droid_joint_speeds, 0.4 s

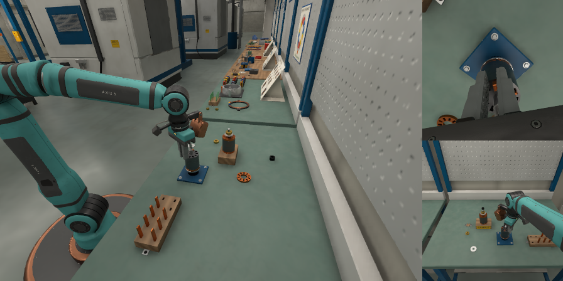R joints -31 -12 116 0 76 -36, 459 239 120, 0 1 -100, -92 40 0, 12. Camera 829 -254 555, -38 76 -52, 90 43 -3

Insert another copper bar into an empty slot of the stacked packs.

[0.09, -0.08, 0.04, 0.00, 0.04, -0.16, 0.89]
